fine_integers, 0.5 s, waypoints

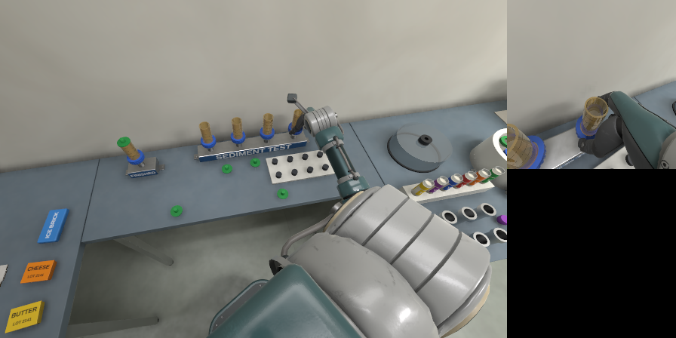R 460 -532 96, 41 14 -90, 31 -95 0, 46, tips 16 14 125, 24 75 125, 6 76 125, -10 40 62, -21 39 56. Base. Head -38 58. Camera 107 -49 709, 42 -33 -85, -62 -78 0
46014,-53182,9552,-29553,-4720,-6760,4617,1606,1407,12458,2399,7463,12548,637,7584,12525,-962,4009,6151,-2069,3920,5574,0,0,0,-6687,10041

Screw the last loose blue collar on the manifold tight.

45851,-53158,9471,-30241,10797,-6774,3156,1575,2940,12251,2225,6436,12360,645,6620,12273,-955,4097,5679,-2101,4024,5233,-14,-1,-5,-6680,10036
